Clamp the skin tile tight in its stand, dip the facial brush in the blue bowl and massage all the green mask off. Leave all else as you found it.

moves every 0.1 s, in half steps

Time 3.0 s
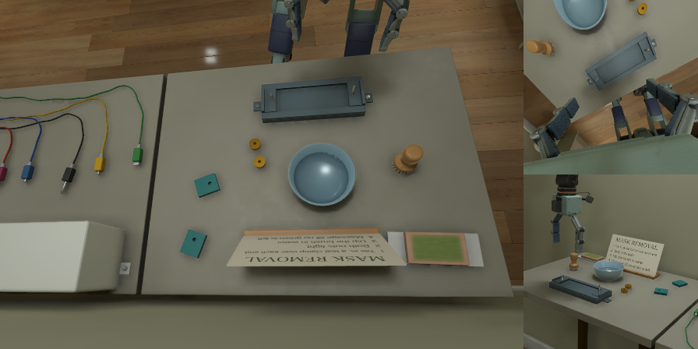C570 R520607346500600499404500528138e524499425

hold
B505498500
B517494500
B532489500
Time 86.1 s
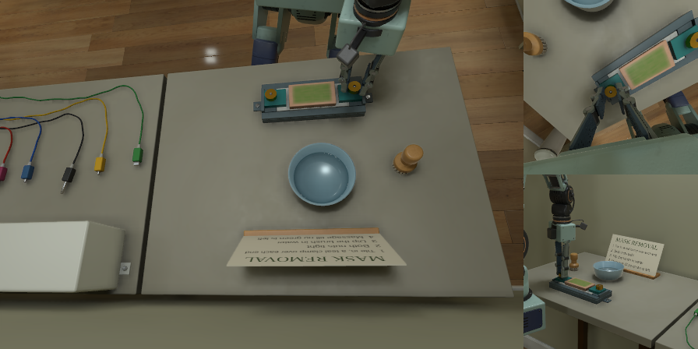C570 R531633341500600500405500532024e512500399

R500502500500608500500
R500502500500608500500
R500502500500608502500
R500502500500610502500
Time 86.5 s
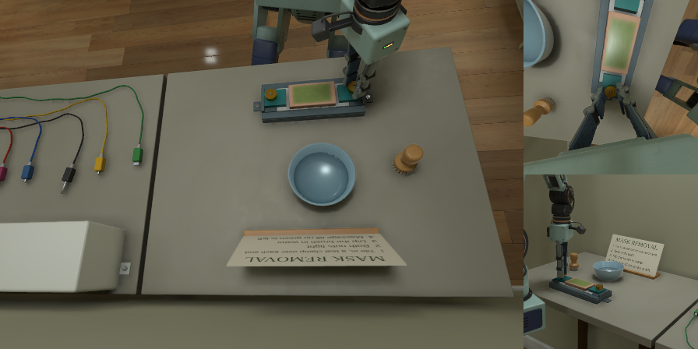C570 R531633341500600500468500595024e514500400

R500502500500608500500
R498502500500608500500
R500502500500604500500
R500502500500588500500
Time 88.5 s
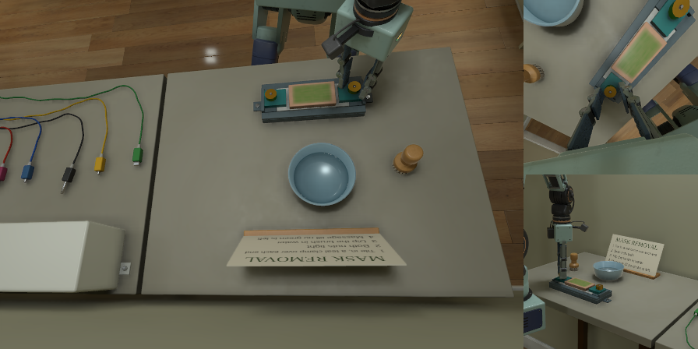C570 R531633342500600500415500553036e512500399

R500500500500392498500
R500500500502392498500
R500500500502392500500
R500500500500392500500
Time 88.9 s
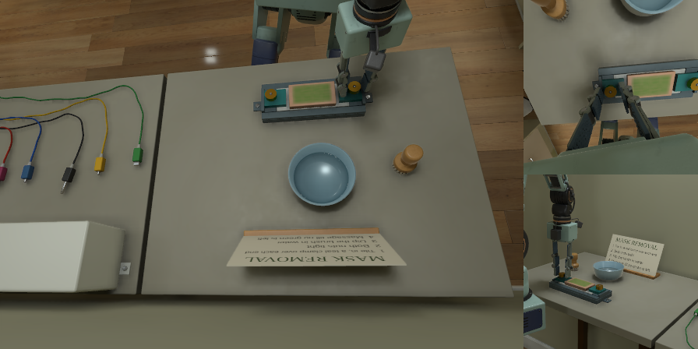C570 R531633341500600500404500474036e511500398

R500500500500392500500
R500500500500390500500
R500500500500392498500
R500500500500392498500
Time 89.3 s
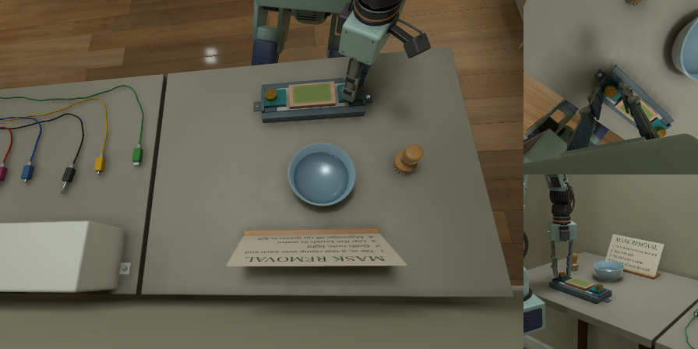C570 R531633341500600500453500412036e509500398

R500500500500390500500
R500500500500390500500
R500500500500392500500
R500500500500392498500
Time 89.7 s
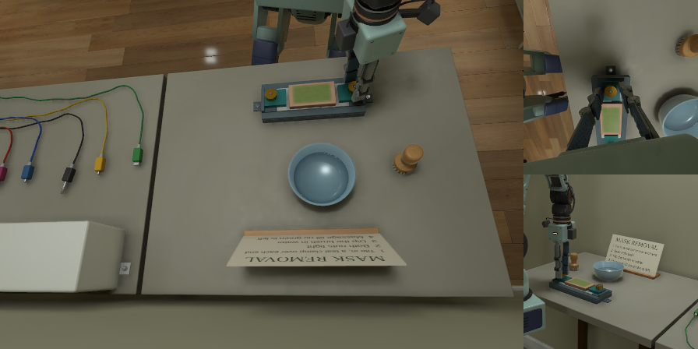C570 R531633341500600500534500406036e507500398

R500500500500392498500
R500500500500390500500
R500500500500396500500
R500500500500414500500
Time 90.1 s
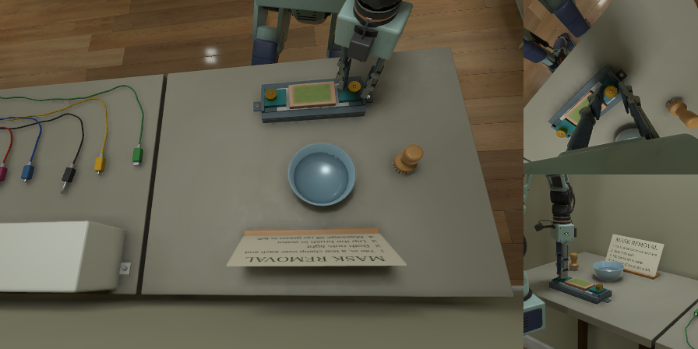C570 R531633341500600500588500452036e504501397

R500500500500440500480
R502500500500490500500
R500500500500538500500
R500500500500576500500
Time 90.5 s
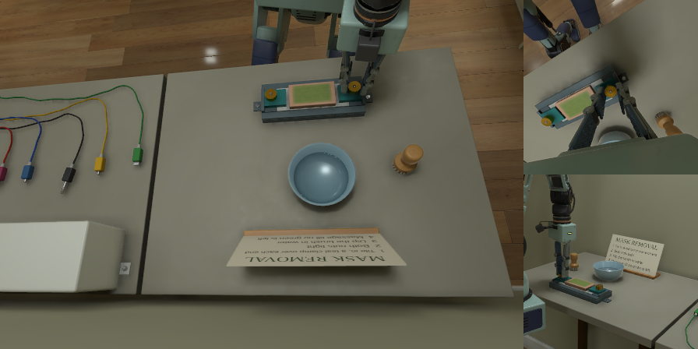C570 R531633341500600500597500477025e504501396

R500500500500600500500
R500500500500608500500
R500500500500608500500
R500500500500608502500
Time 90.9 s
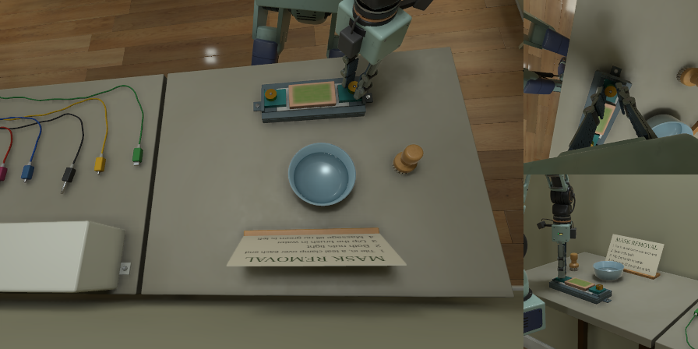C570 R531633341500600500548500412024e507501397

R500500500500610502490
R500500500500610502500
R500500500500608500500
R500500500500610500500
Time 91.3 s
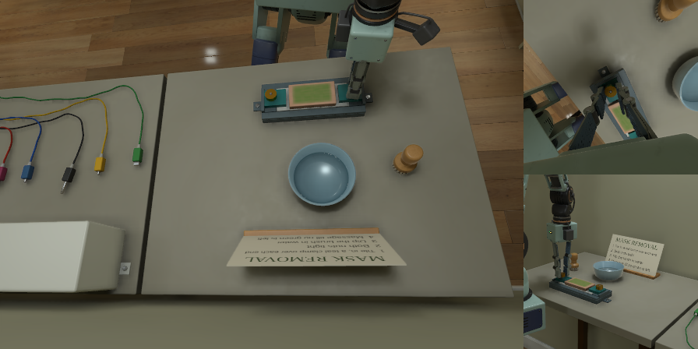C570 R531633341500600500467500405024e509500398

R500500500500608500500
R500500500500610502500
R500500500500610502500
R500500500500608502500
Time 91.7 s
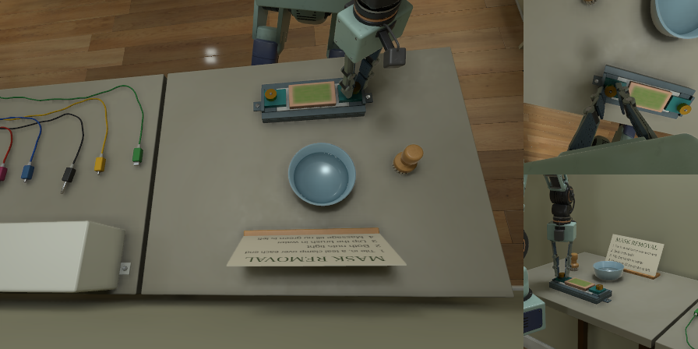C570 R531633342500600500409500460024e511500399

R500500500500608502500
R500500500500608502500
R500500500500610502500
R500500500500610502500
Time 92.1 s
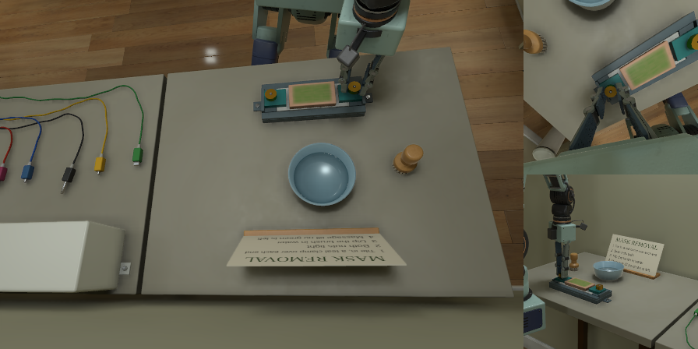C570 R531633342501600500405500530024e512500399

R500500500500610502500
R500500500500608502500
R500500500500608502500
R498500500500608502500
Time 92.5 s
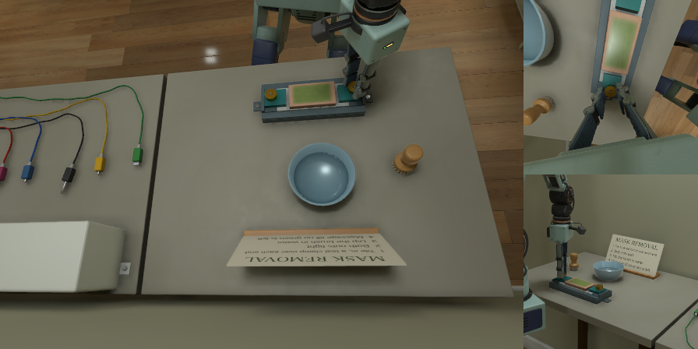C570 R531633341500600499466501594024e514500400

R498500500502610502500
R498500500502610502500
R500500500500606502500
R498500500500590500500
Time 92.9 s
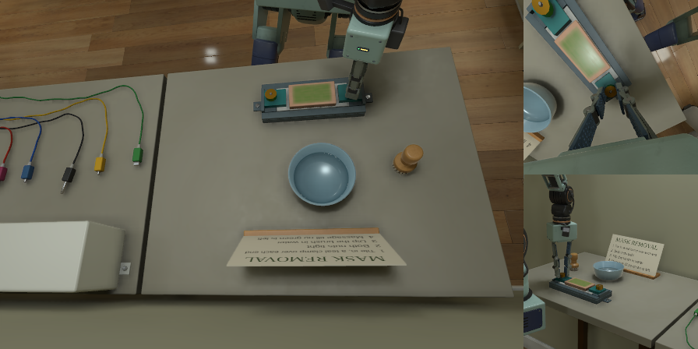C570 R531633341500600500546500589024e515500400

R498500500500566500500
R498500500500536500500
hold
hold
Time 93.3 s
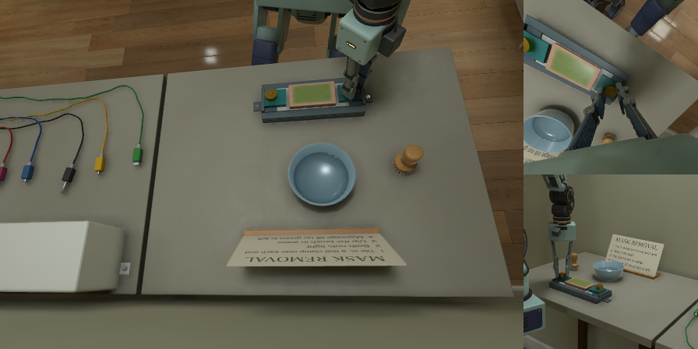C570 R531633341500600500571500570024e516500400

R500500500500474500512
R500500500500446500500
R500500500500420500500
R500500500500402500500
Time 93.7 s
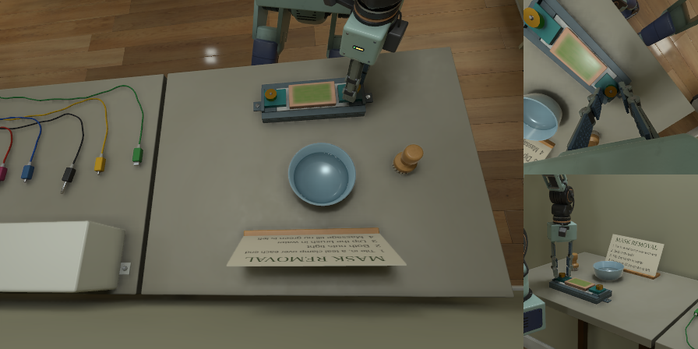C570 R531633341500600500542500591036e515500400

R500500500500394500500
R500500500500392500500
R500500500502392500500
R500500500502392500500
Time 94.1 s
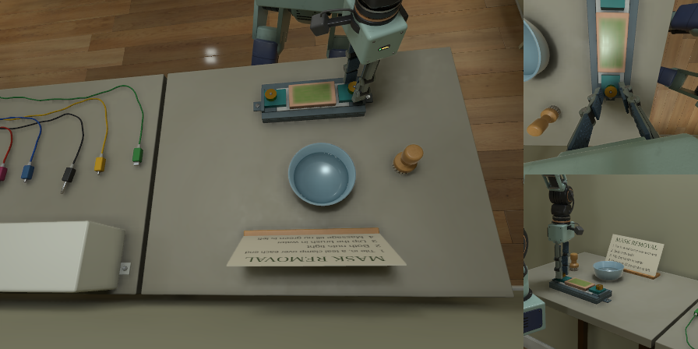C570 R531633341500600500473500596036e514500399

R500500500500392498500
R500500500500392498500
R500500500500392500500
R500500500500394500500
